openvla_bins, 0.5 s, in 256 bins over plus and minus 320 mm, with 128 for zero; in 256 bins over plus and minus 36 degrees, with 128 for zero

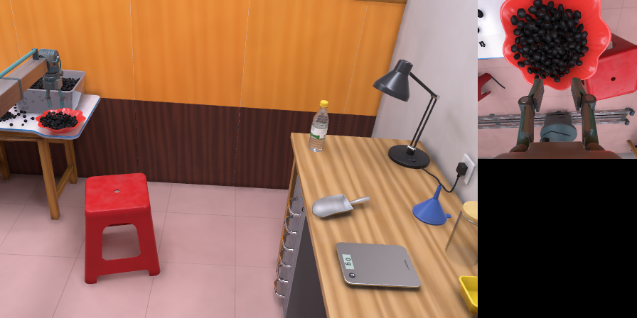R -845 -253 2156, -7 84 53, 100 7 3, 44. Base. Camera 1147, 8 -84 -53

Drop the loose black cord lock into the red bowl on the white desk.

128 125 106 128 128 128 116 128 128 128
